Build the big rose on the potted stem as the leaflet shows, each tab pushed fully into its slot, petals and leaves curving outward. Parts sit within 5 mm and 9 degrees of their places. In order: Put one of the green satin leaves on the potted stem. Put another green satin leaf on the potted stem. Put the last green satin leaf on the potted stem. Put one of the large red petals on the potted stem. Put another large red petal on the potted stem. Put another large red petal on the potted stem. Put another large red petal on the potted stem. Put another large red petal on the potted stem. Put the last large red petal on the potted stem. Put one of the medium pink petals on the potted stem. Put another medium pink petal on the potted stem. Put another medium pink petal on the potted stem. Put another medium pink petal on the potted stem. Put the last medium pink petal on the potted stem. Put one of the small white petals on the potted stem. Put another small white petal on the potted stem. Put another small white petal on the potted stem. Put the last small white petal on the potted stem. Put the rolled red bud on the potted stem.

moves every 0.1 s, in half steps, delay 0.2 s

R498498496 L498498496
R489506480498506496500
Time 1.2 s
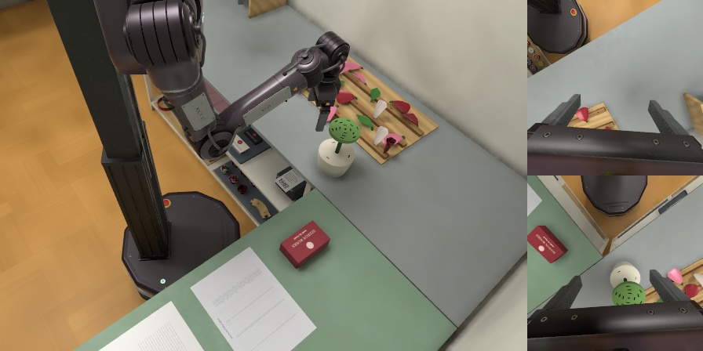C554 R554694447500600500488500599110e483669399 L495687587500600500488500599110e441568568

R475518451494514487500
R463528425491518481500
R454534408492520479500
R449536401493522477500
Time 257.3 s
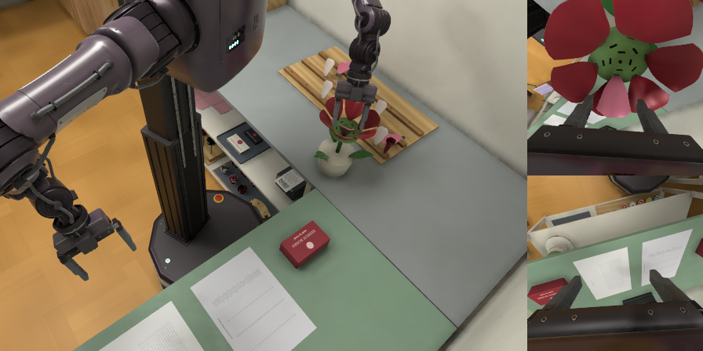C554 R430716340536591478582481554110e426592321 L581705449495589454598496482070e562610543

L550480541512452516500
L560492544514442520500
L562498545516440521500
L561500543516440521500
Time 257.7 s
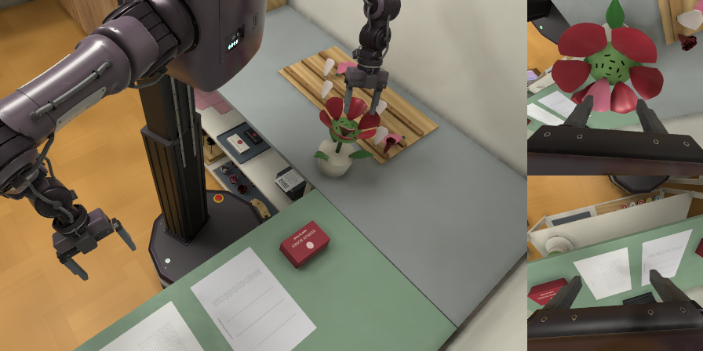C554 R430716340536591478582481554110e426592321 L590699457500592460599506512070e560605546

L559502541517440519500
L558502543517440519500
L558504543516440521500
L557506540516440521500
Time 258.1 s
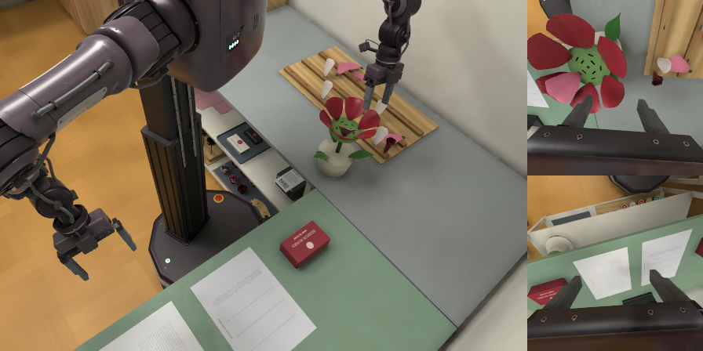C554 R430716340536591478582481554110e427592321 L603699465501595470584515551073e563608543

L558506539517440519500e533524464
L557506540517440519500
L557506540517440519500
L556508539517442519500e541510445
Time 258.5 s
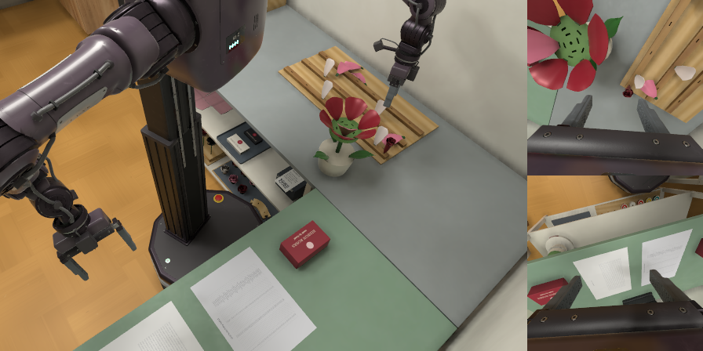C554 R430716340536591478582481554110e426592321 L618701475496599483543517589073e569613537

L555508537515442518500e548496438
L552506535515442518500e548490430
L540506530514452515500e542484432
L533504524510466511500e534482439
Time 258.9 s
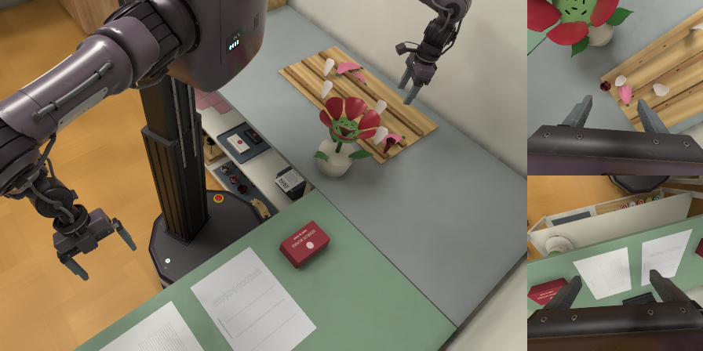C554 R430716340536591478582481554110e427592321 L631703483486599491497508600073e577616525

L518500513504482505500
L504498505
hold
hold
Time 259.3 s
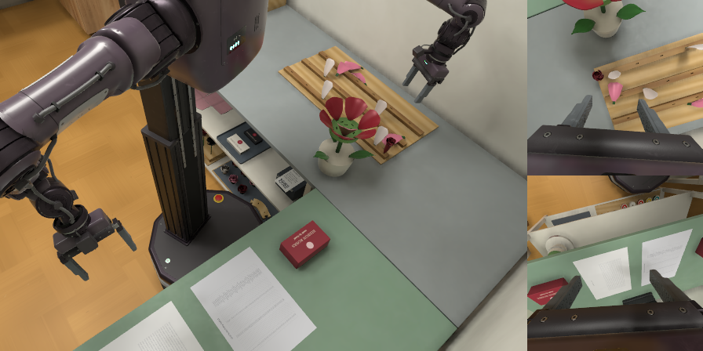C554 R430716339536591478582481554110e426592321 L637703487481598493475502597073e584613513

hold
hold
L497498501
L496498500
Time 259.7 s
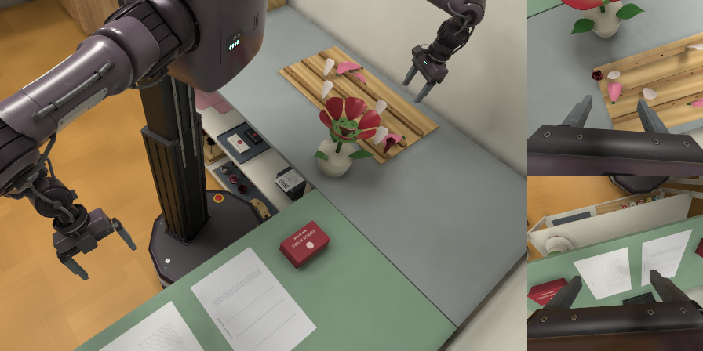C554 R430716340536591478582481554110e426592321 L637704487481598493475502597073e584613513

hold
hold
hold
hold
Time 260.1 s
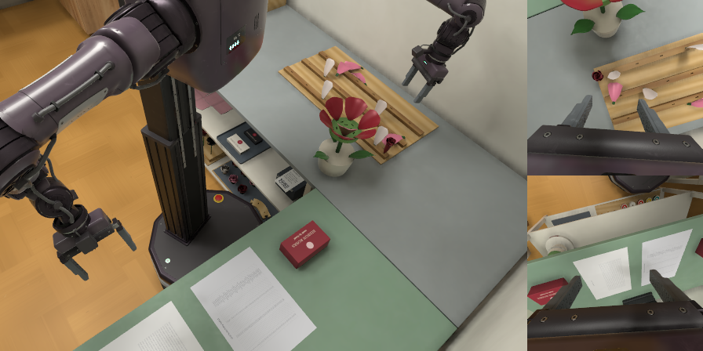C554 R430716340536591478582481554110e427592321 L637703487481598494475502597073e584613513

R499508502e501506498 L497506501e503506495
R497520501e503518499 L497518501e503520495
R497532501e503532499 L497532501e502534497
R500542500e500540500 L497542501e503544495
R500552500e495546501 L499550502e502548492
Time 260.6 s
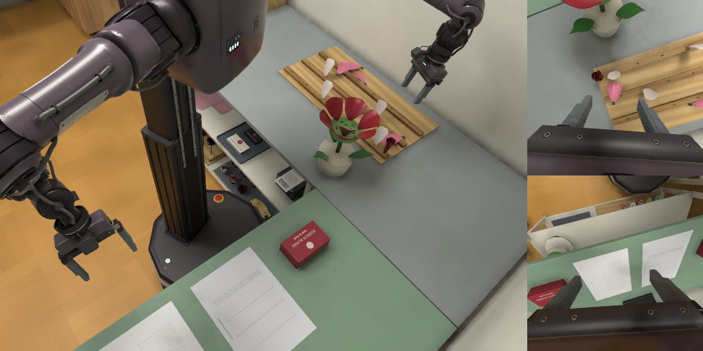C554 R430718340536591478582481554110e426594321 L637706487481598494475502597073e584615513

R497550501e495546501 L497550501e502546492
R497538501e500538500 L497538501e502540497
R497538501e503538499 L499536502e502540497
R499542502e503542499 L498542503e502544497
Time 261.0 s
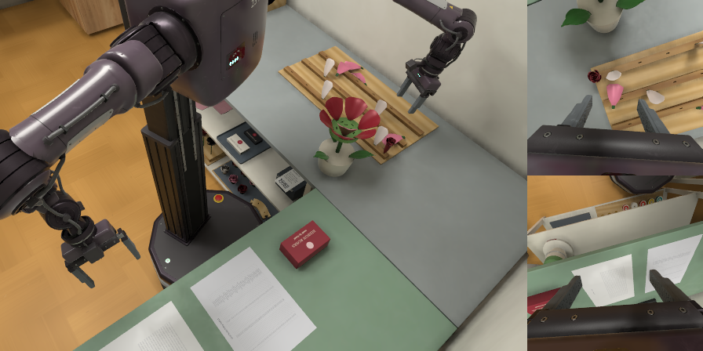C554 R430728340536591478582481555110e425604321 L637715487481598494476502597073e584625512

R499544502e503542499 L497542501e502544497
R499540502e503540499 L497540501e502544497
R497540501e501538498 L497538501e500542496
R497532501e503530499 L497530501e502534497
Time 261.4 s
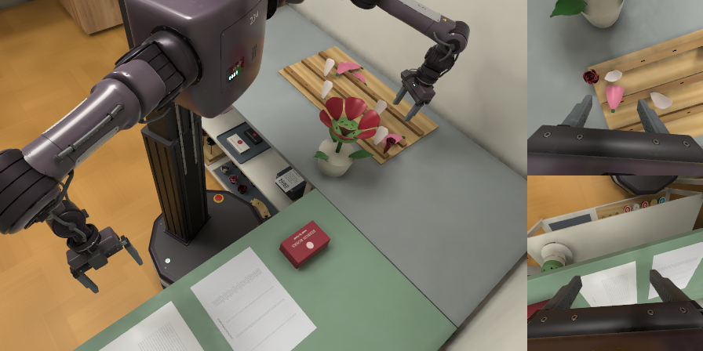C554 R430739340536591478582481554110e426614321 L637726487481598494475502597073e584634512

R497530501e503530499 L499530502e502534497
R500528500e508530498 L499528502e501534498
R499516502e508520498 L497516501e501524498
hold
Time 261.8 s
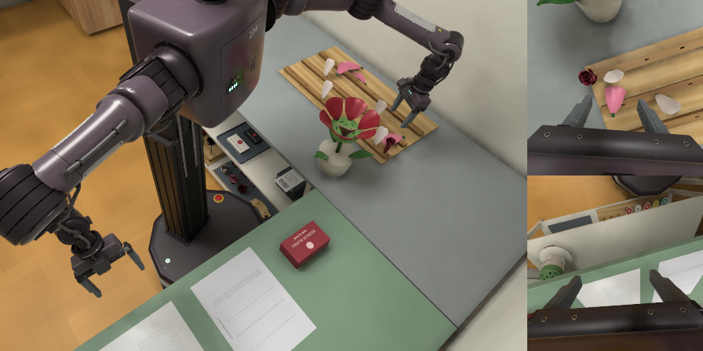C554 R430746340536591478582481554110e426622321 L637734487481598494475502597073e584642513

hold
R497502501
hold
hold
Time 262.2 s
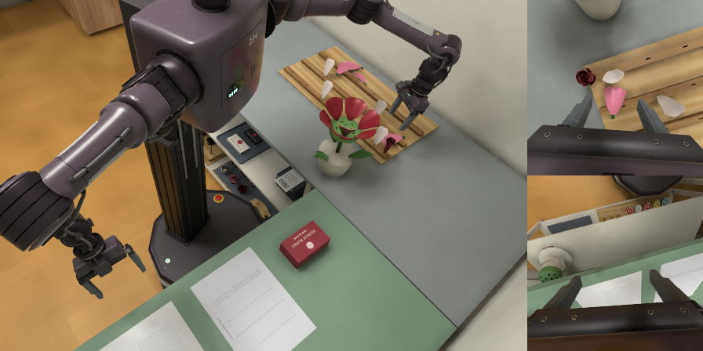C554 R430748340536591478582481554110e427624320 L637736487481598494475502597073e584645513

L517488515
L536478530
L535484527500498500500
L524494519e519494448
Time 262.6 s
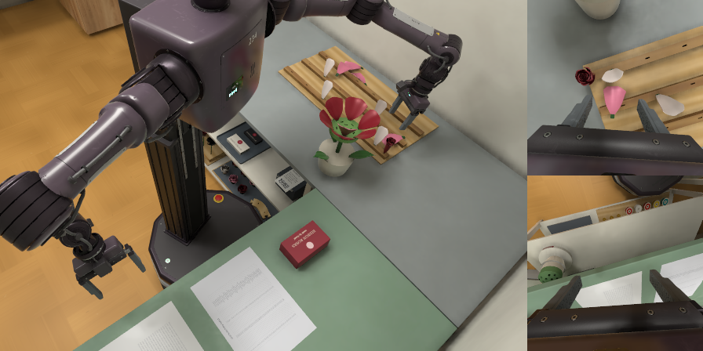C554 R430749340536591478582481554110e426624321 L638735488481598494475502597073e585645511

L518500517e516502445
L517504519502498501500e511506434
L520500517501498498500e509512433
L526494515e504508454
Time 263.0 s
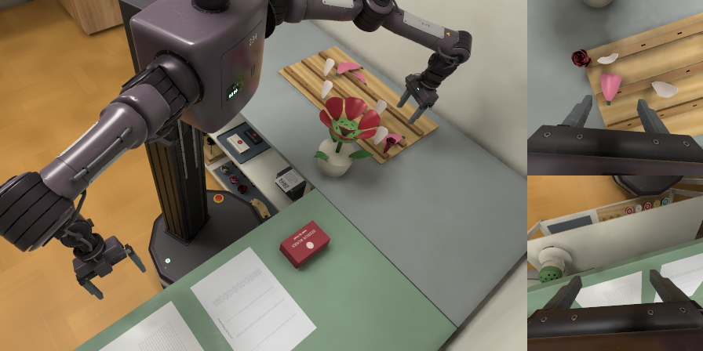C554 R430749340536591478582481554110e427625320 L645733493481598493475502597073e588643500

L507514508e500506488
L478554494502500501500e497504526
L460580481503500499500e493510547
L451578469501502498500
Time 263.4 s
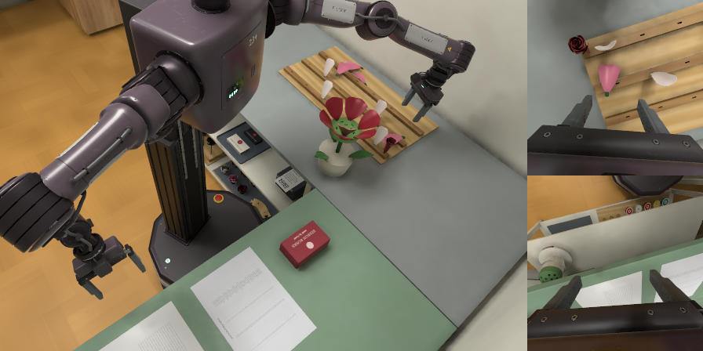C554 R430749339536591478582481554110e427625320 L649734495481598494474501597073e589645491

L455562467
L463546472
L474528480
L486512492
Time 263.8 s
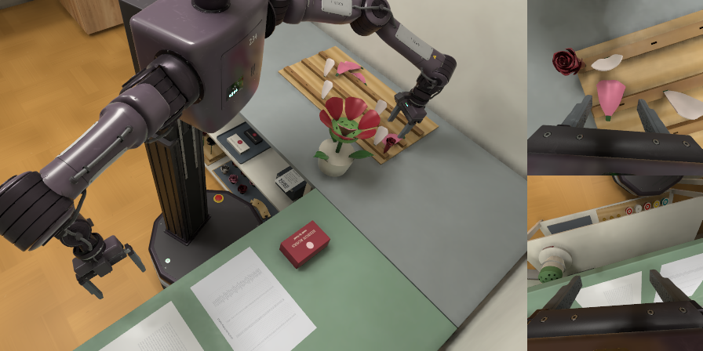C554 R430749340536591478582481554110e427625320 L640751490481598495475500597073e587647502

hold
L497498501
hold
L497504501500502500500
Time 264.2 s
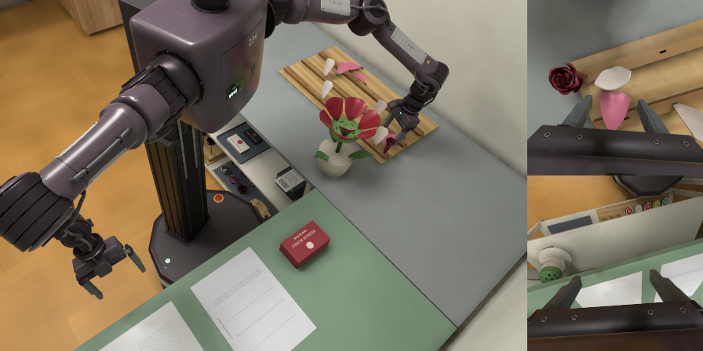C554 R430749340536591478582481554110e427625320 L637755487482598495475500597073e587648503

L497520501
L496528500498502499500
L496528500
L497522501
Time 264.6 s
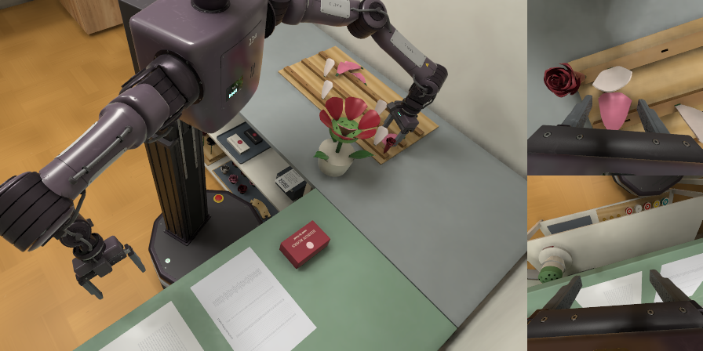C554 R430749340536591478582481554110e427625320 L637758487481598495476500597073e587650502

L496516500
L497510501
hold
L497500501
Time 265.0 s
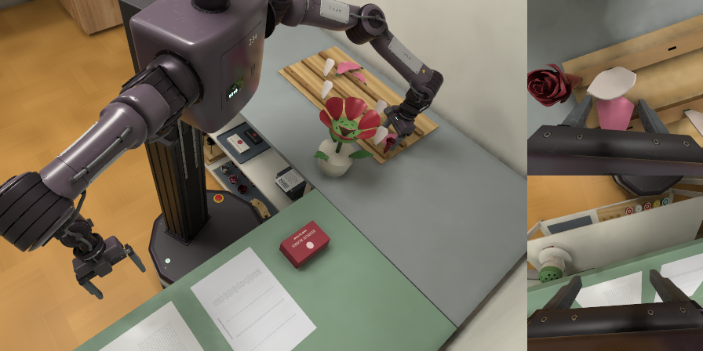C554 R430749340536591478582481554110e427625320 L636763486482598494476501597073e586653500

L497498501501500498462
hold
L497498501500500500500
hold
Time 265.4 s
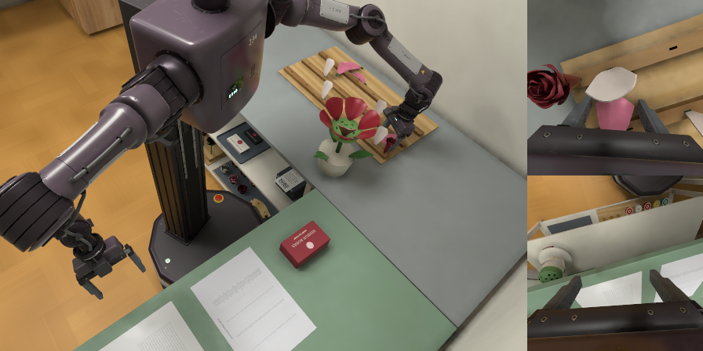C554 R430749340536591478582481554110e427625320 L636763487482598495476501597073e586654500

hold
hold
L499498502
L499488502
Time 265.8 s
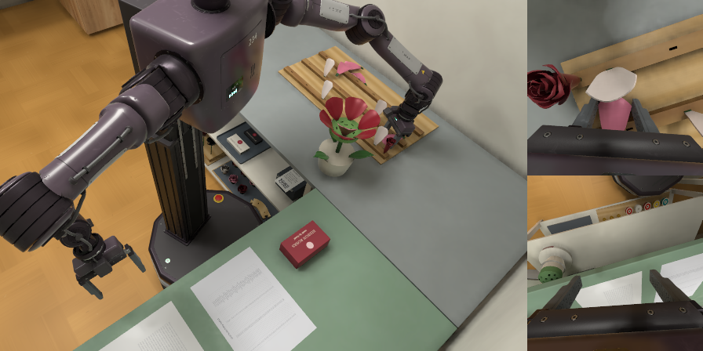C554 R430749340536591478582481554110e427625320 L636763487482598495476501597051e586654500

L497474501
L497464501
L497460501
L497472501
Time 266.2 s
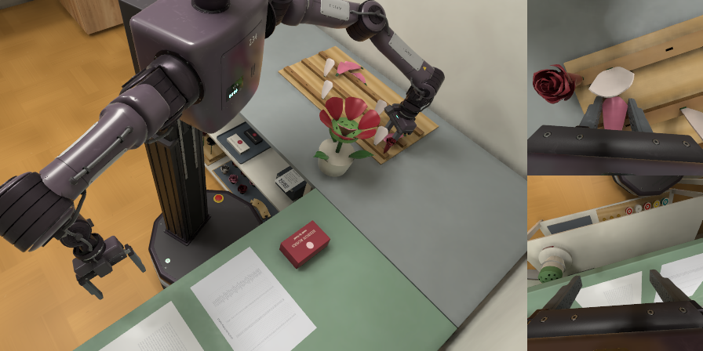C554 R430749340536591478582481554110e427625320 L637760487482598495476501597039e586652502

L497490501
L497500501500500500496
hold
hold
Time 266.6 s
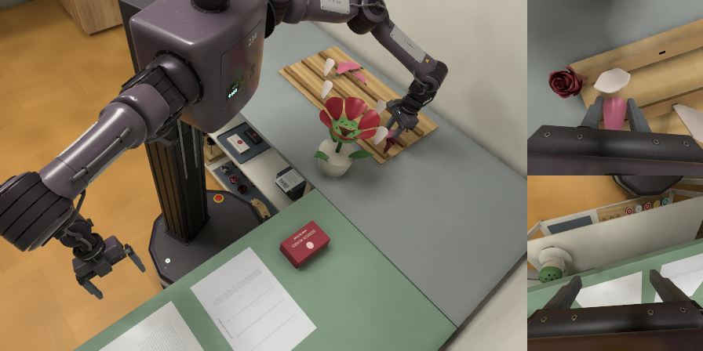C554 R430749340536591478582481554110e427625320 L636755487482598495476501597038e586648505

hold
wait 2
L511472520499504502505
L523444544501508503500
L512428563504516505500
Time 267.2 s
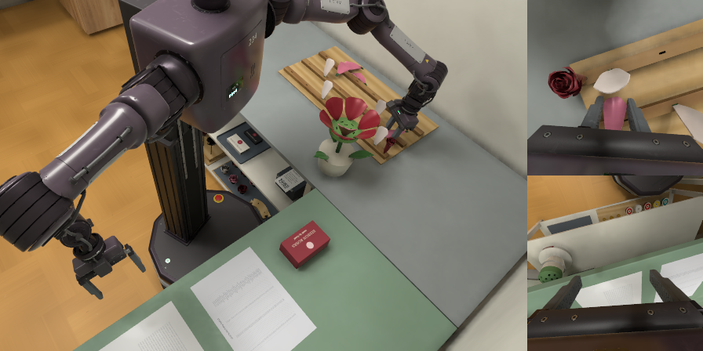C554 R430749340536591478582481554110e427625320 L636755487482598495477501597037e586648505

L487432574505526507500
L443462557506530510500
L405498528506532510505
L393526497505528507500e468486567
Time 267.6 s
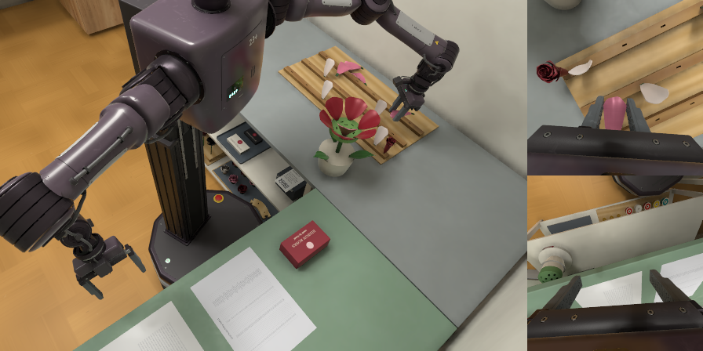C554 R430749340536591478582481554110e427625320 L637741501478597500491498600036e587642507

L399540478503520506500e480498539
L422540471501512505500
L446534473
L471518486500502500500
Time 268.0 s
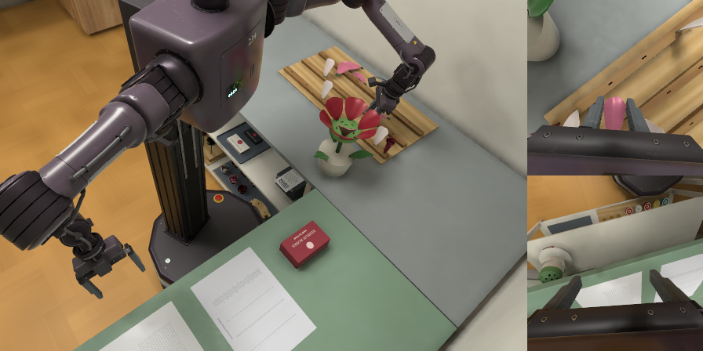C554 R430749340536591478582481554110e427625320 L615747500473596509511494599035e581638522

L490504497
hold
hold
hold
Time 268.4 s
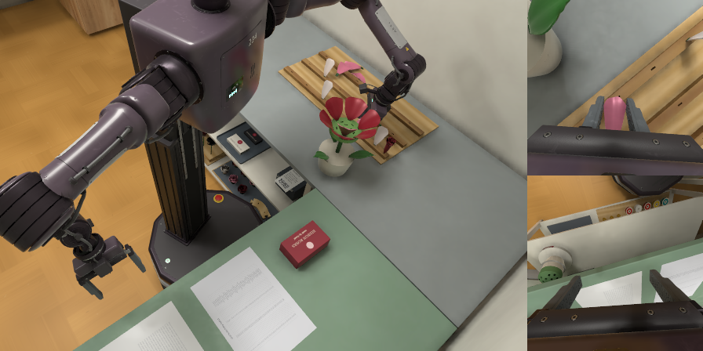C554 R430749340536591478582481554110e427625320 L610751497473596509512494599035e580640523

hold
R499496502 L497494501
R499482502e499480502 L497482501e502482497
R497466501e500464500 L499466502e502466497
R497454501e503454499 L500454500e501458498
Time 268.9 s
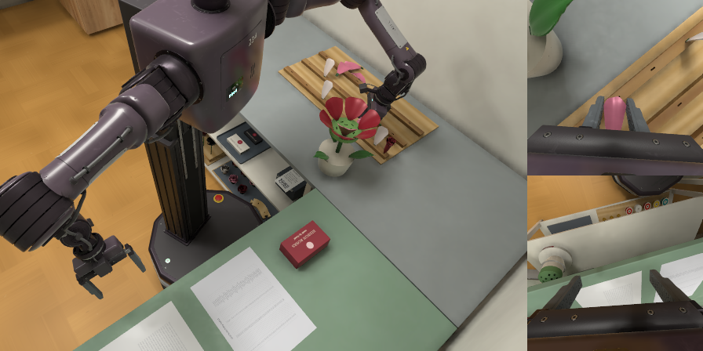C554 R430748340536591478582481554110e427624320 L610750497473596509512494599035e580640524

R499452502e505454499 L497450501e499460502
R502454501e505456499 L497454501e500460500
R498460499e500458500 L499460502e502460497
R498466499e497462501 L500464500e503462495
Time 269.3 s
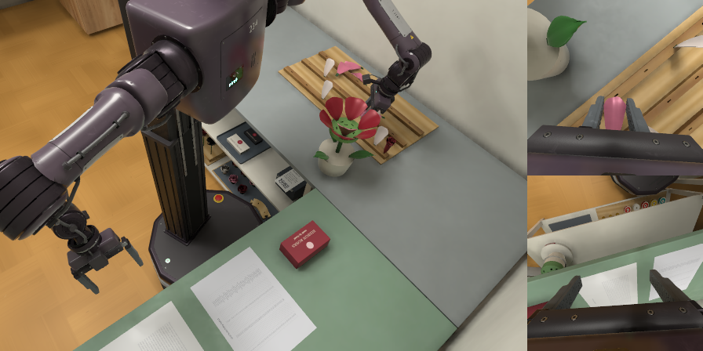C554 R430738340536591478582481554110e427615320 L610739497473596509512494599035e579631524

R499476502e492470502 L497476501e505468491
R499490502
L499498502
L499498502
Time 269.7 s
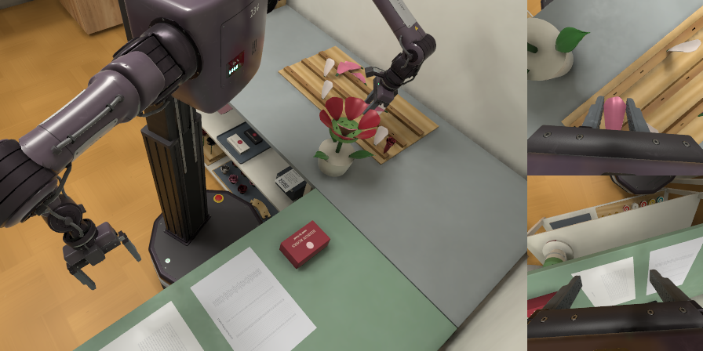C554 R430731340536591478582481555110e427607321 L610733497473596509512494599035e580623524

hold
hold
B500500502
B500500511
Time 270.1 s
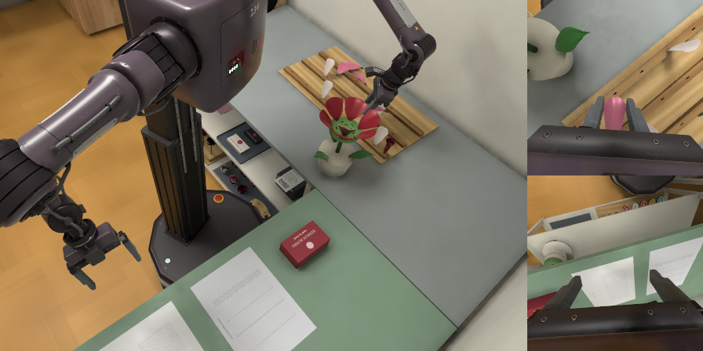C554 R430731340536591478582481554110e426607321 L610733497473596509512494599035e580622523

B500500526
B500500541
B500500553
B500500562
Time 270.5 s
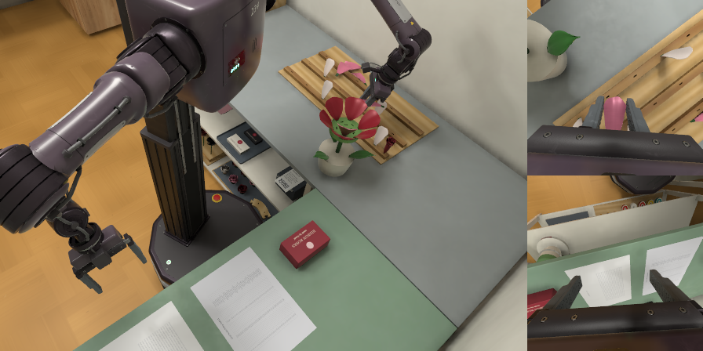C554 R436731337537591480578481559110e431607319 L607733504472596508507494600035e577622527

R499498502 B500500567
B500500567
B500500564
B500500558
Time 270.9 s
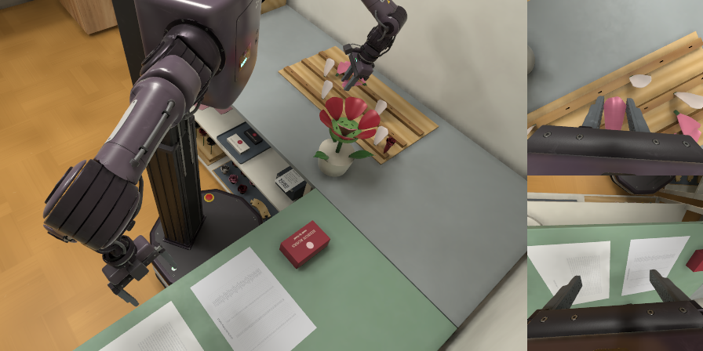C554 R458731333540591488566481573110e455607314 L593733530471596502487494599035e560622545

B500500547
B500500533
B500500518
hold
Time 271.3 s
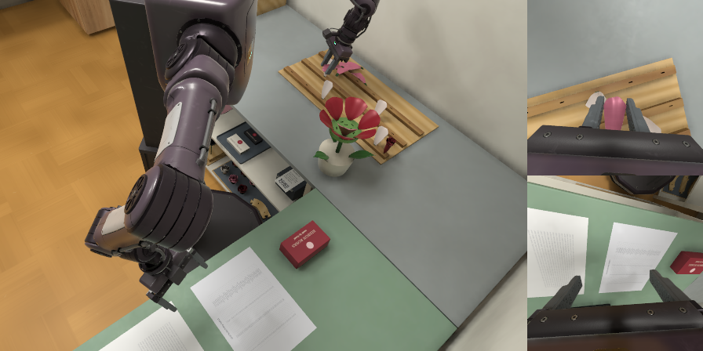C554 R477731332542591495553481583110e479607313 L578733549471596497471494596035e541622560

hold
hold
hold
hold
